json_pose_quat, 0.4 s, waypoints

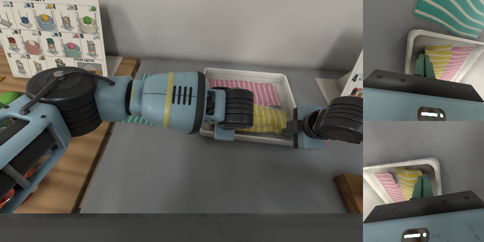R 470 -335 26, 41 -5 -91, -91 11 -41, 2. L 497 -121 30, 43 -5 -90, 89 -12 44, 2. Base. Head 0 55. Camera 191 0 486, 57 0 -82, 0 -100 0
{"right": {"position": [0.470, -0.335, 0.026], "rotation": [0.140, -0.649, 0.732, -0.157], "gripper": 0.002}, "left": {"position": [0.497, -0.121, 0.030], "rotation": [0.166, 0.734, 0.642, 0.150], "gripper": 0.002}, "base": [0.000, 0.000, 0.000], "head": [0.000, 0.960]}

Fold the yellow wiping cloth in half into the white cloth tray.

{"right": {"position": [0.469, -0.335, 0.026], "rotation": [0.145, -0.647, 0.731, -0.162], "gripper": 0.016}, "left": {"rotation": [0.169, 0.733, 0.642, 0.147], "gripper": 0.016}, "head": [0.011, 0.957]}
